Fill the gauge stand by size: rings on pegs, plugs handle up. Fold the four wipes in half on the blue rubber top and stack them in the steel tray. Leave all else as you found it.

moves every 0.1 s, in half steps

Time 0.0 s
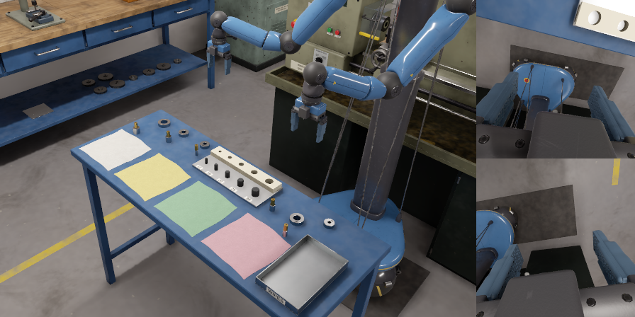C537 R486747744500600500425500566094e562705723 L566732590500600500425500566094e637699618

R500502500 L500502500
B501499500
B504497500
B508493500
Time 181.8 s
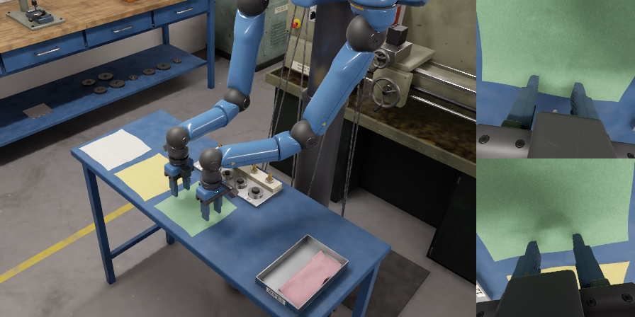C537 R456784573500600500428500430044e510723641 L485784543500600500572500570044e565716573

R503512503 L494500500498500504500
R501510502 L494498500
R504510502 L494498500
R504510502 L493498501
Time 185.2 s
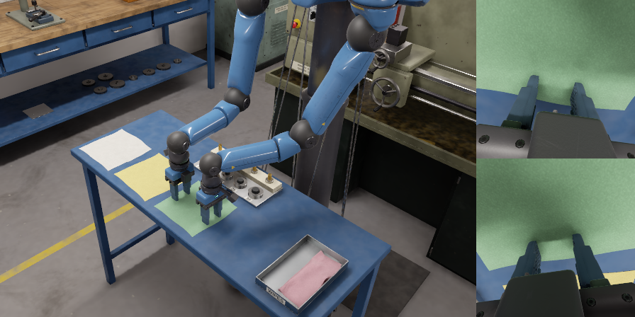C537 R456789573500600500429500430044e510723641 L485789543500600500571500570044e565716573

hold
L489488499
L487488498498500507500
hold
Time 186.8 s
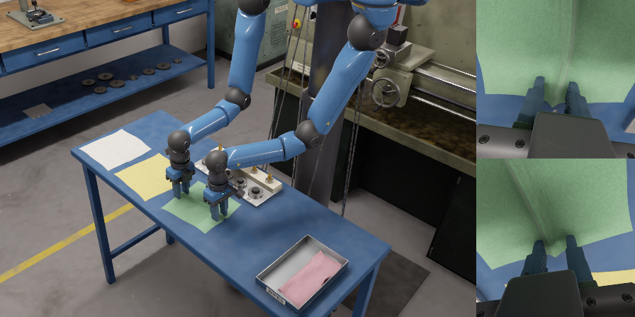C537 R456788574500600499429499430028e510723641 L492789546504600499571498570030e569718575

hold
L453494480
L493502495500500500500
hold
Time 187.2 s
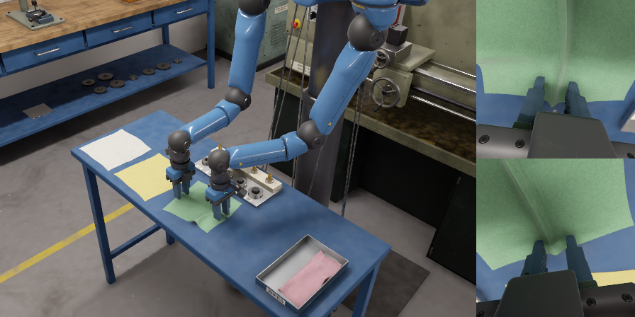C537 R457788574500600500429499430028e510723641 L493789547504600498571498570030e571719576

L482502489501500502500
L497504497500500500500
hold
L480504489501500502500
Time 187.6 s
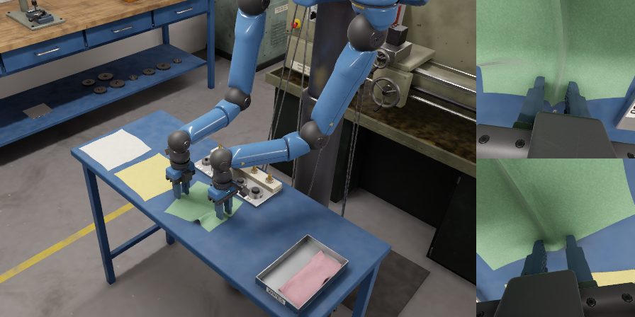C537 R456788574500600500429499430028e510723641 L495789548505600498571498570029e573720576

L500504497500500500500
hold
L493504495500500500500
hold
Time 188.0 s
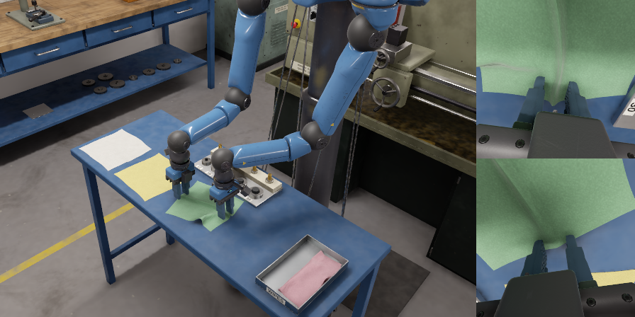C537 R456788574500600500428499430028e510723641 L497789549506600498571497570030e574720577

hold
hold
hold
hold
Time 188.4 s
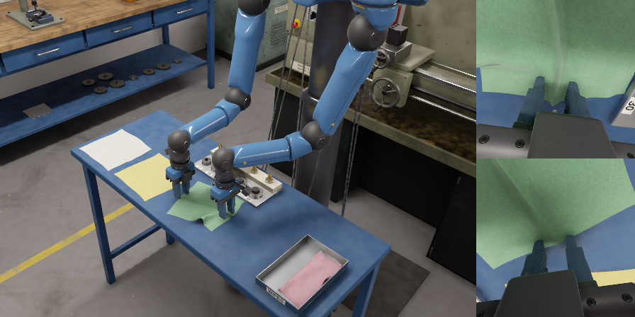C537 R456788574500600499428499430028e510723641 L498789549506600498571497570030e575720577

R499504498 L500504497500500500500
hold
hold
hold
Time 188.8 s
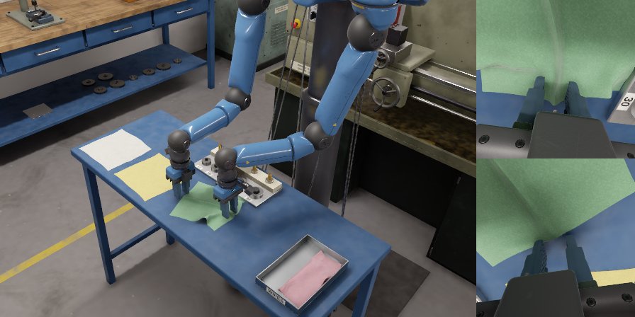C537 R456788574500600499429499430028e511723641 L500789550507600498571497570029e577721578

hold
L500504497500500500500
hold
R500504497
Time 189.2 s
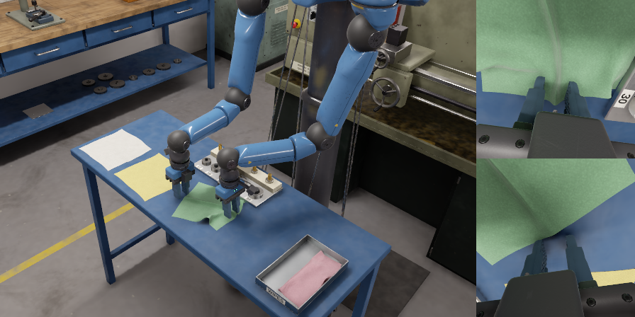C537 R456788574500600500429499430028e511723641 L502789550507600498571497570029e579722578

hold
hold
L469460492
L455422488
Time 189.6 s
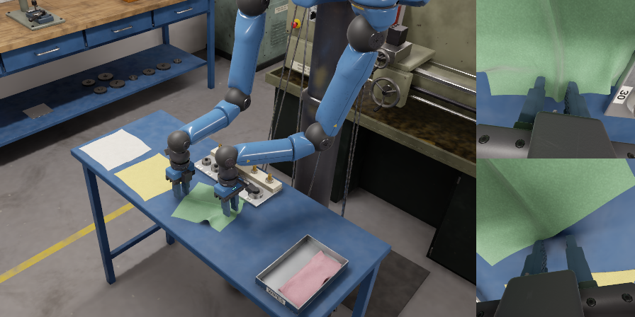C537 R456788573500600500429500430028e511723641 L499783549506600498571497570028e578722578

L458426489
L486466499
hold
hold
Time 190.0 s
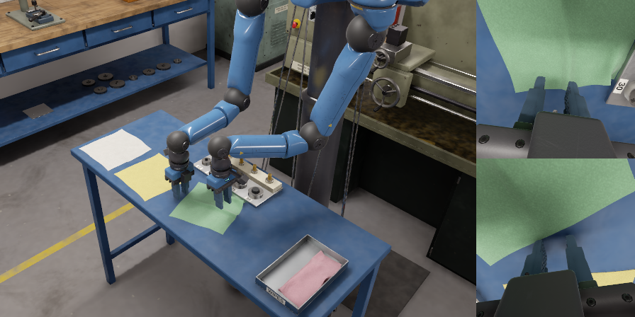C537 R456788573500600500429500430028e511723641 L495776548506600498571497570028e573720576

hold
L501504502
hold
hold
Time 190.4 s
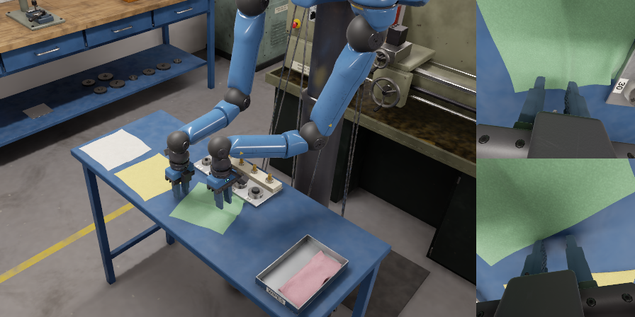C537 R456788573500600500429500430028e511723641 L495776547507600498571497570028e573719576

L503504503
L504506505
hold
L503504503
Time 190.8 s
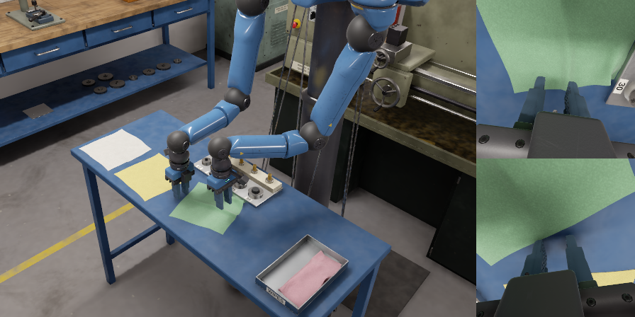C537 R456788573500600500428500430028e511723641 L495776547507600498571497570028e573720576

hold
hold
R503498503500500500516 L504506505500496500516
R503490503 L508510506501490502500
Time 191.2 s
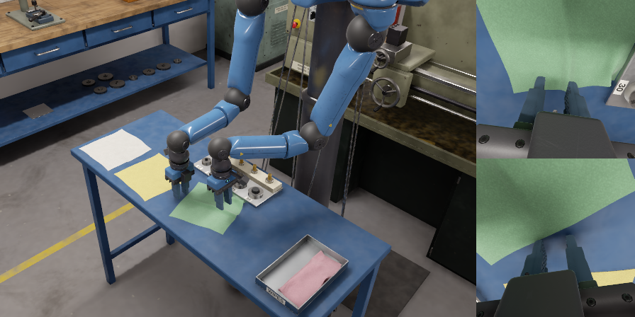C537 R456788573500600500428500430028e511723641 L495777547507600499569496572028e573720576

R506484500500498500500 L514516507501482504500
R510480496500494500500 L518522505500478506500
R518488490500482500500 L519524507500476506500
R525496486500472500500 L521526509500474506500
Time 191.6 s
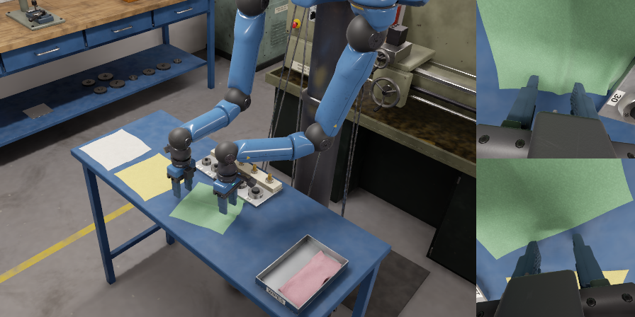C537 R458784571500600500436500423044e511723641 L499781548503600500556499583044e578721577

R527500485500470500500 L517522507500476506500
R528504486500470500500 L514520507501480504500
R522506489500474500500 L510516505501488502500
R516508491500482500500 L505512503
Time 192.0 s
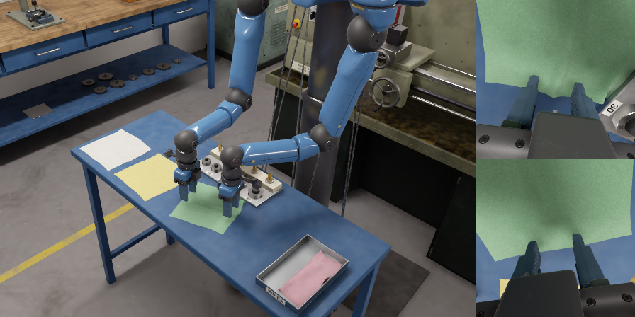C537 R463784568500600500453500412044e512723641 L501785549501600501545499589044e582722578

R510510496500492500500 L503510503
R506512500 L503510503498500501500
R504512502 L503510503
R504512502 L501510504
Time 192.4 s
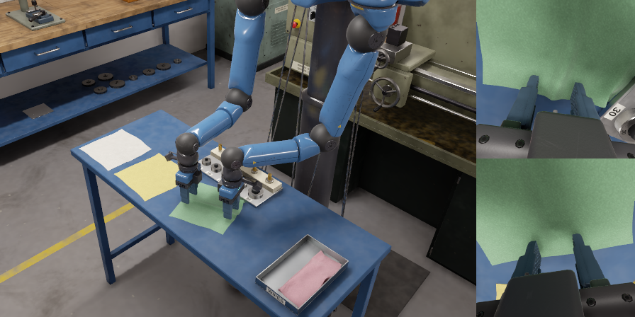C537 R464787568500600501455500411044e512723640 L501787549500600500545500589044e582723579

R503512503 L501510504
R503510503 L503508503
R503508503
hold
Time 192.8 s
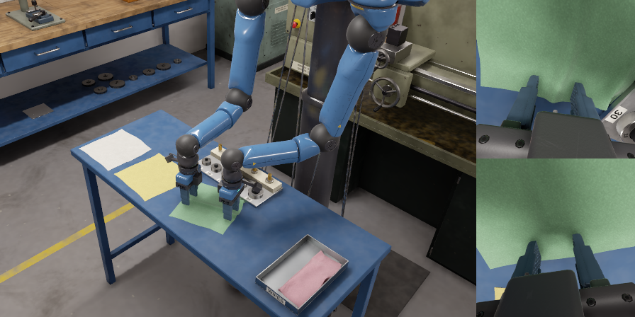C537 R464788568500600500455500411044e512723640 L501788549500600500545500589044e582722579

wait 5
L502500506
hold
L503502503
hold
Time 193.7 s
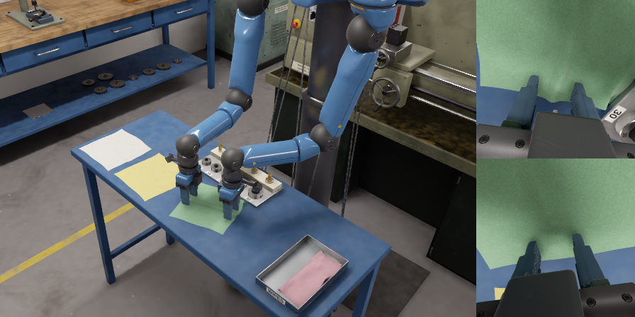C537 R464788568500600500455500411044e512723640 L502788549500600500545500589044e582723579

hold
hold
R501504502 L501504504
L501506504
R503504503 L503506503
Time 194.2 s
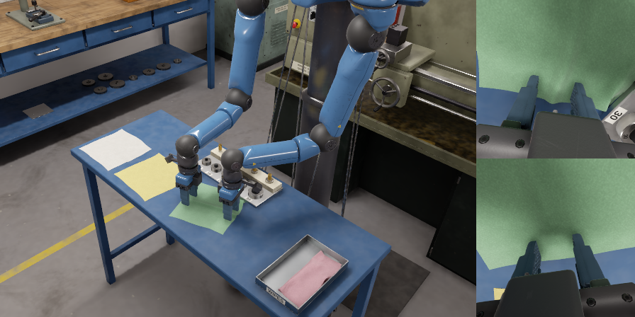C537 R464788568500600500455500411044e512723640 L501788549500600500545500589044e582723579

L503504503
L503504503
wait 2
R504504502
R504504502500498500493 L501502504500500500493
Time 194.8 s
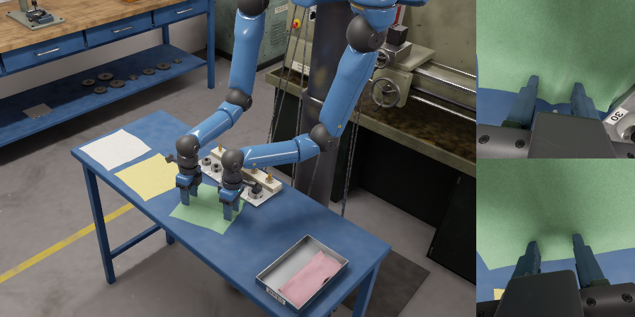C537 R464789568500600500455500411044e512723640 L501789549500600500545500589044e582723579

R503504503
hold
R501504502500500500504 L503502503500500500504
hold
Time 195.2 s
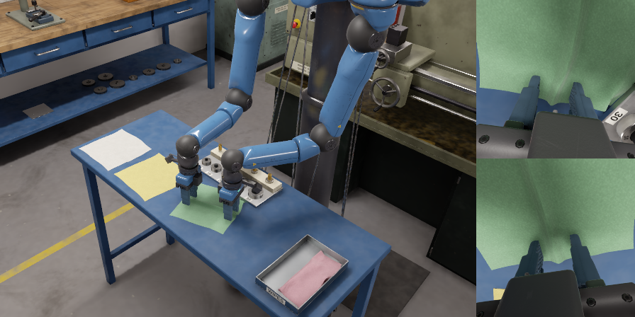C537 R464789568500600500456500410037e512723640 L502789549500600500545500589037e582722579

R503504503
R503504503500500500494 L501502502500500500493
hold
L501502504
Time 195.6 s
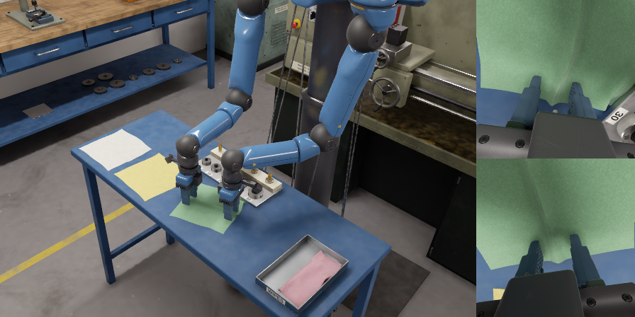C537 R464789568500600500456500410038e512723640 L502789549500600500545500589038e582722578

hold
hold
hold
R503504503500500500494 L503502503500500500494
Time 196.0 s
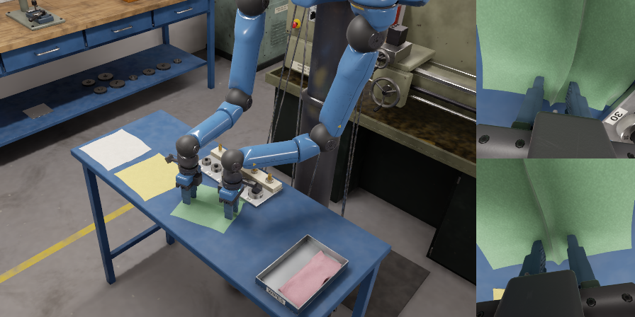C537 R464789568500600500456500410031e512723640 L501789549500600500545500589031e582722579

hold
hold
hold
R503504503500500500494 L500502503500500500494
hold
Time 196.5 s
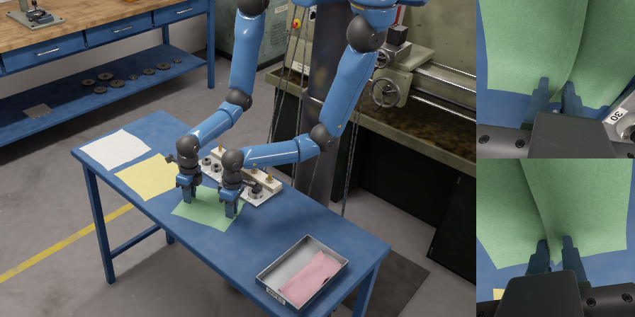C537 R464789568500600500456500410019e512723640 L501789549500600500545500590019e582722579

hold
L503502503
R503504503500500500494 L503502503500500500494
hold
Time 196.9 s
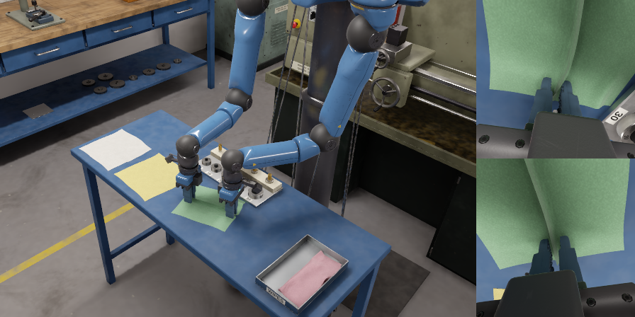C537 R464789568500600500456500410013e512723640 L502789549500600501544499590013e582722578

hold
hold
R501504502500500500493 L501502504500500500493
R501504502500500500493 L501502504500500500493
R503504503500500500495 L503502503500502500495
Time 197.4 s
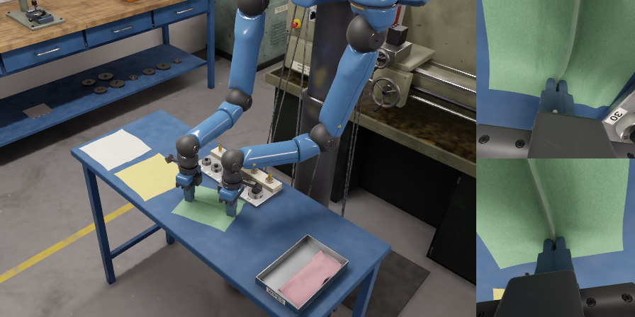C537 R464789568500600500456500410002e512723640 L501789549500600501545499589002e582722578

hold
hold
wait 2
R503500500 L500498503
R502492499 L500492500
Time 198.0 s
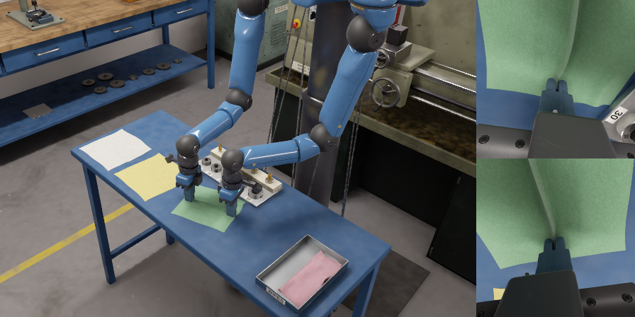C537 R464788567500600500456500410002e512723640 L501788549500600501545499589002e582722578

R500480497 L499480498
R500470497 L499468498
R499462496 L500462497
R498458494 L498458494
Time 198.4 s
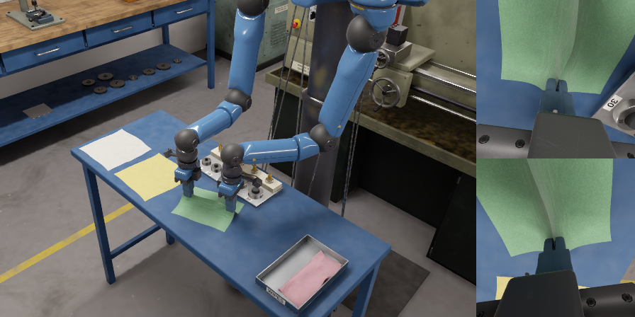C537 R463781566500600500456500410002e512723639 L501780547500600501545499589002e582722578

R496458490 L495458491
R494460484 L494460487
R491462481 L491464484499500498500
R490466479 L489466478
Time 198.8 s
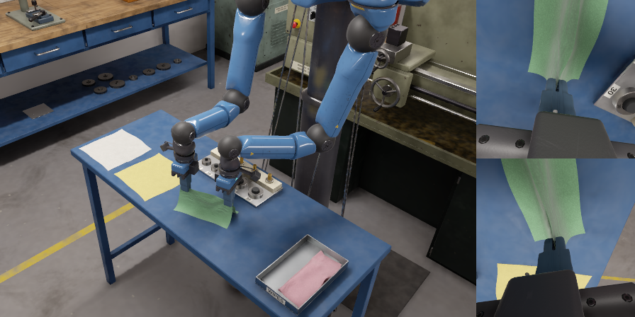C537 R461771562500600500456500410002e509722635 L499771544500600500545499589002e579721576

R489468475 L489468475
R488470474 L486470475
R486472472 L486474475
R489476475 L489478478
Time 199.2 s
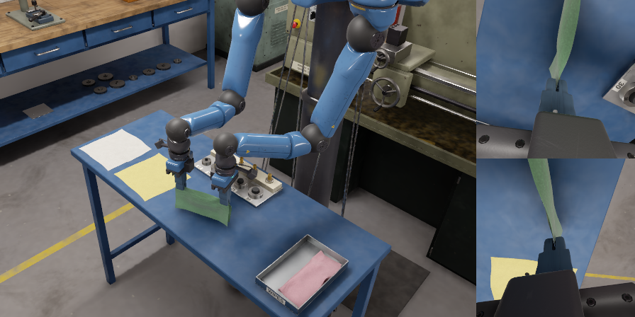C537 R458765556500600501456501410002e505719629 L496765537500600501545499589002e574719573

R493484482498500501500 L494486487
R496490490 L496492493
R500494497
hold
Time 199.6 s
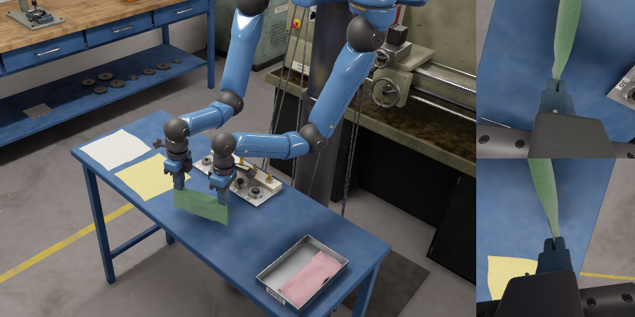C537 R457763554500600501455500410002e504718626 L495763535501600500545499589002e571718572

hold
R500496500
hold
hold
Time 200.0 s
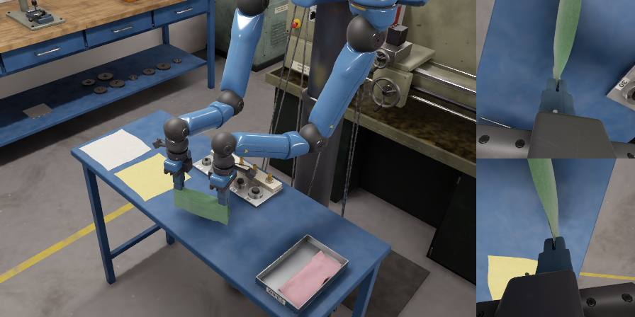C537 R457763554500600500455500410002e504718626 L495763535501600500545499589002e571718572

hold
hold
hold
hold
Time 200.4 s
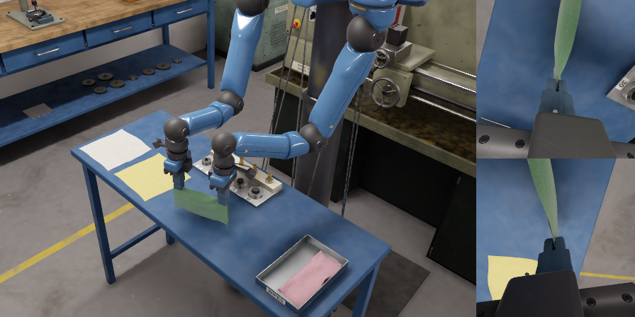C537 R457763554500600500455500410002e504718626 L495763535501600500545499589002e571718572

hold
hold
R503500503 L502504506
R505504506 L505508509
R506510510 L506512513
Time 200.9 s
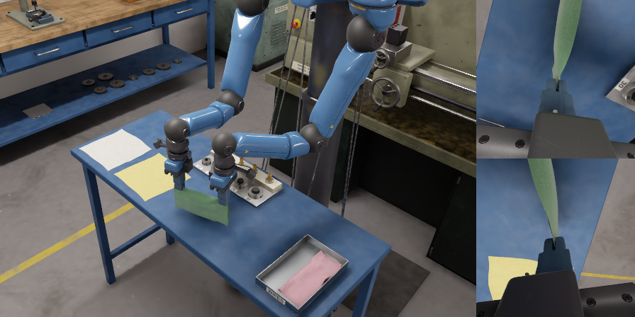C537 R458764555500600500455500410002e504718627 L495764536501600500545499589002e572719572

R509514516 L510516518
R511520519 L511520522
R513522521500500500500 L511522522
R514522522 L513522524
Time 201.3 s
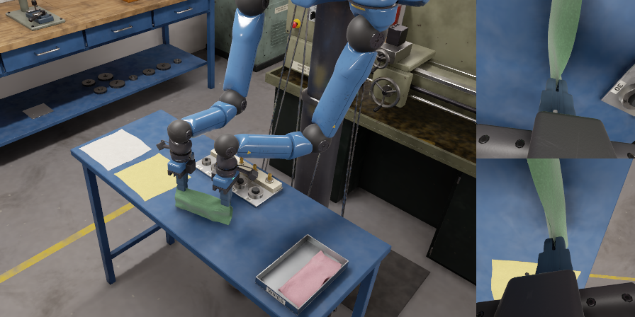C537 R460768559500600500455500410002e507720631 L497768540501600500545499589002e575720574

R513522524 L513522524
R513522524 L513522524
R513520524 L514522525
R514520522 L512520526
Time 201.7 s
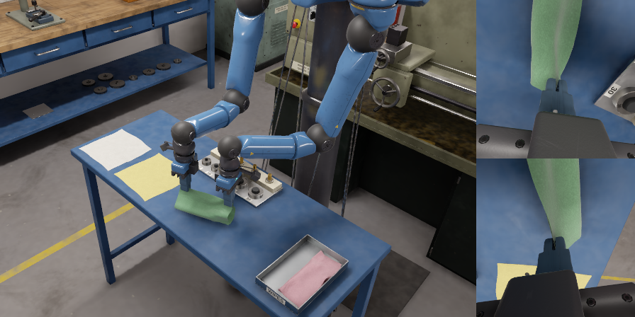C537 R462773563500600500455500410002e509722636 L499773545501600500545499589002e579721576

R514522522 L512520526
R514522522 L513522524
R511522522 L511522522
R510520518 L510520521
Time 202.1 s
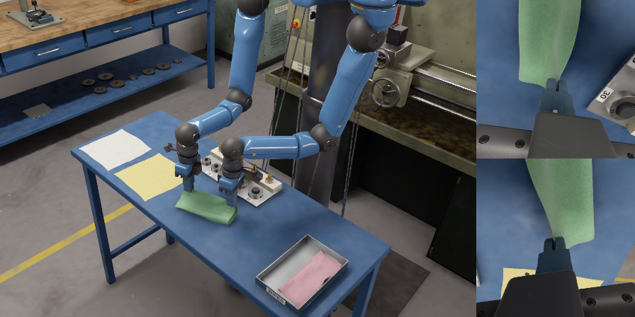C537 R464777568500600500455500410002e512723640 L502777549501600500545499589002e582722579

R512518516 L509518516
R510516515 L509516516
R509518516 L509518516
R509518516 L509518516
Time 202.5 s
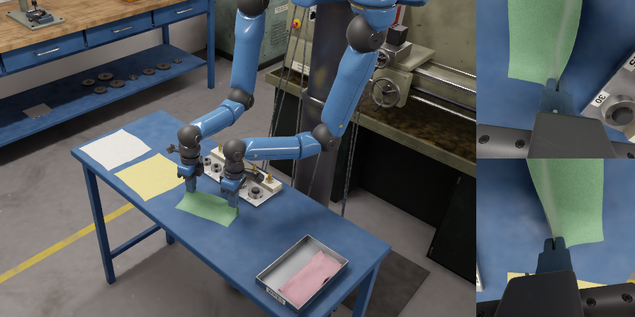C537 R466781571500600500455500410002e514724643 L503781552501600500545499589002e584723580

R509518513 L509518516
R509518513 L509518516
R510520515 L507518515
R509520516 L507518515
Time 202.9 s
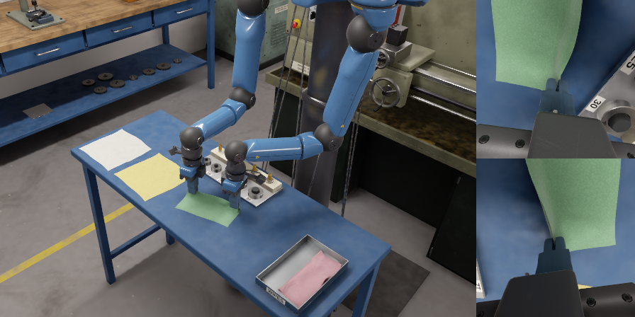C537 R467785574500600500455500410002e516724646 L504784555501600500545499589002e586723581

R507518515 L509518516
R508514512 L506514513
R507510508 L505510509
hold
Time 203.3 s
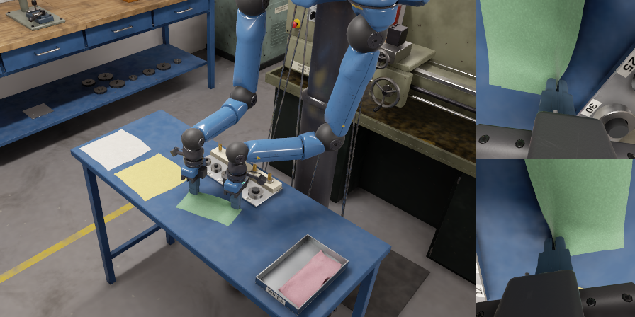C537 R468787575500600500455500410002e517725648 L506787557500600500545499589002e587724581

hold
hold
L501502504
R503502503500500500536 L501502504500500500534
R504502507 L502502506
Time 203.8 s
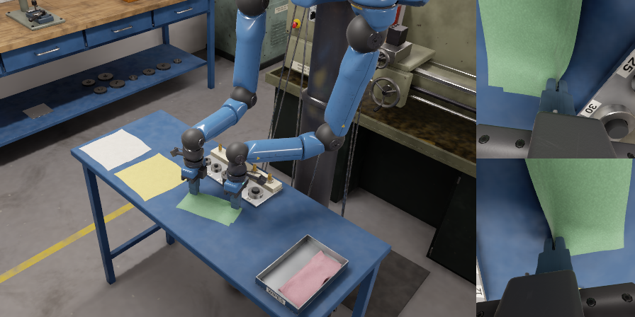C537 R468787575500600500456500410002e517725648 L505787557500600501545499589002e588724581

R506502510
R506502510 L505502506
R506502510 L504502507
R506502510 L504502507
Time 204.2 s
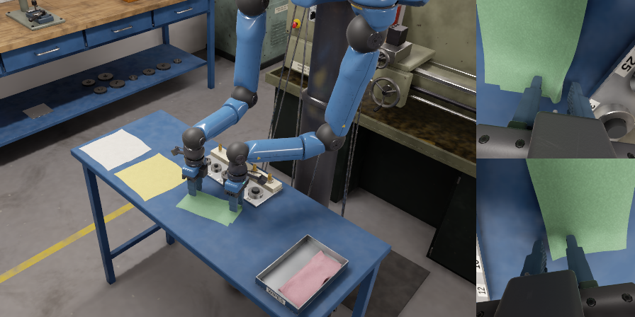C537 R469787577500600500456500410036e518725649 L506787557500600501545499589036e588724582

R508502509
R507502508 L502502506
hold
hold
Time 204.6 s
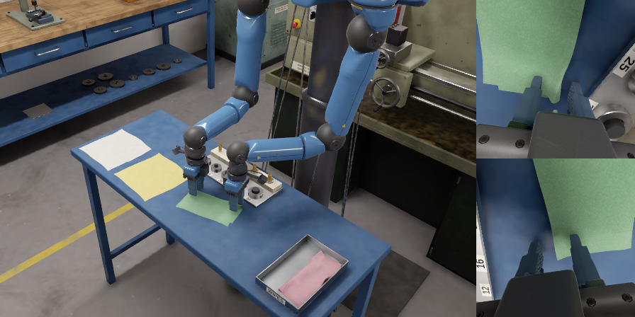C537 R470787578500600500455500410038e518725650 L506787558500600501545499589036e588724582

hold
R501506502 L503502503
R501508502 L503504503
R503508503
L501504504
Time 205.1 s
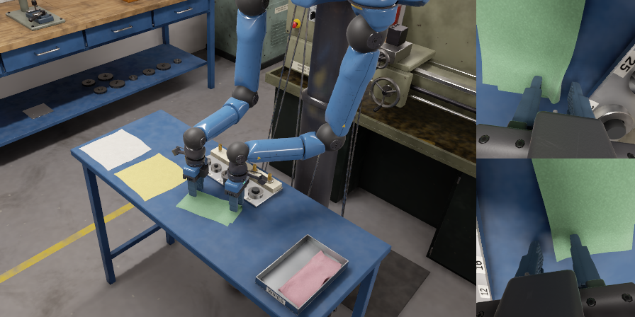C537 R469788578500600500455500410038e518725650 L506787558501600501545499589036e588724582

R504504502 L501504504
R503504500500500500494 L503504503498500501495
L503502503
R500502500498500501488 L501502502500500500489
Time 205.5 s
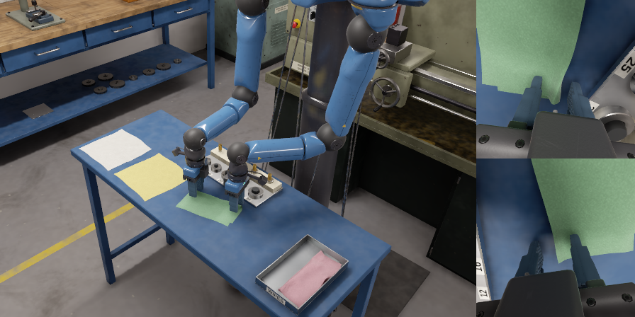C537 R469788578500600501455501410037e518725650 L506788558500600500545500589031e589724582

R500502497
R500502497500500500494 L500500503500500500494
hold
R502502499500500500494 L501502502500500500494
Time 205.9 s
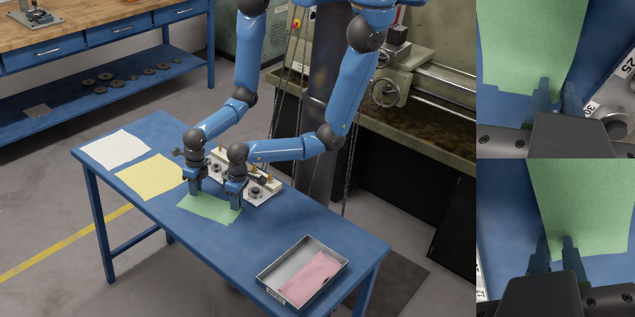C537 R469788577500600500455500410020e518725649 L506788558500600500545500589019e588724582

R502502499
R500502497500500500493 L503502503500500500493
R499502496500500500493 L501502502500500500493
R499504496 L500502500500500500495
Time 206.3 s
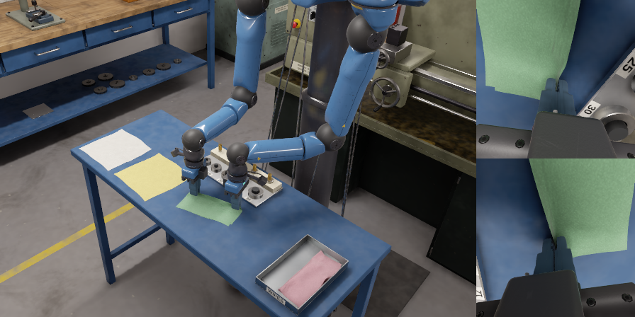C537 R468788576500600500455500410005e517725648 L506788557500600501545499589003e588724581

hold
hold
hold
R500500500 L501498502
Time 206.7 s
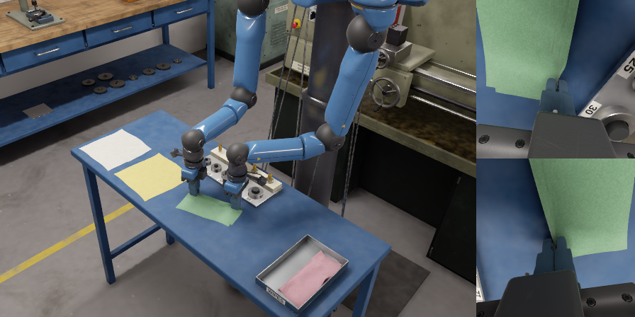C537 R468788575500600500455500410005e517725648 L506787557500600501545499589002e588724581

R500492497 L500492500
R498482494 L498482494
R496472490500500500495 L495472491
R494464487 L494462490
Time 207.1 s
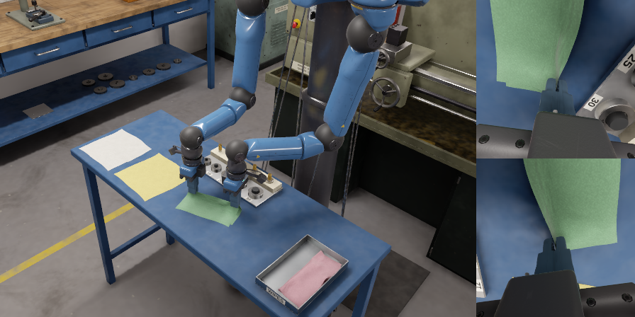C537 R467783573500600500455500410004e516724646 L505782555500600501545499589002e587724581

R494458484 L494458487
R494456484 L493456485
R496456483 L493456482
R497458479 L496458480
